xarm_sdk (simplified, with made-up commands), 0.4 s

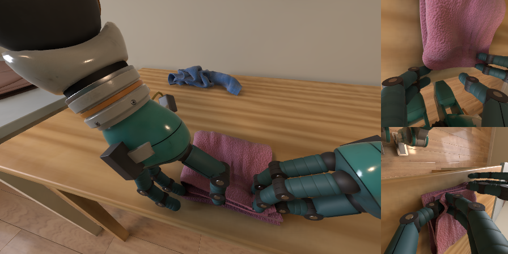R 298 -61 32, 1 67 -74, 0 74 67, 0, tips 0 -9 146, 12 5 148, -12 6 147. L 277 38 33, -1 -47 -88, 0 -89 47, 49, tips 0 34 146, 12 -32 147, -12 -33 147. Base. Head 14 39. Camera 191 21 231, 75 19 -63, 25 -97 0
right.set_servo_cartesian([297.6, -61.3, 31.8, 137.7, 0.6, 179.8])
right.set_gripper_position(0)
right.move_thumb(0.0, -8.5, 146.4)
right.move_index(11.5, 5.3, 147.9)
right.move_middle(-11.5, 5.9, 147.3)
left.set_servo_cartesian([276.8, 37.9, 33.4, 152.3, 0.6, -0.1])
left.set_gripper_position(334)
left.move_thumb(0.0, 34.2, 145.6)
left.move_index(11.5, -31.9, 146.9)
left.move_middle(-11.5, -32.8, 146.6)
base.move(0.0, 0.0, 0.0)
head.move(14.3, 39.0)

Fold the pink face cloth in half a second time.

right.set_servo_cartesian([297.9, -70.0, 31.1, 137.8, 0.6, 179.8])
right.move_thumb(0.0, 3.7, 140.9)
right.move_index(11.5, -5.0, 143.5)
right.move_middle(-11.5, -3.6, 143.0)
left.set_servo_cartesian([277.0, 36.9, 32.4, 152.2, 0.7, -0.2])
left.set_gripper_position(342)
left.move_thumb(0.0, 34.3, 145.6)
left.move_index(11.5, -33.7, 146.5)
left.move_middle(-11.5, -32.5, 146.5)
base.move(-0.1, 0.0, 0.0)
head.move(14.2, 39.0)
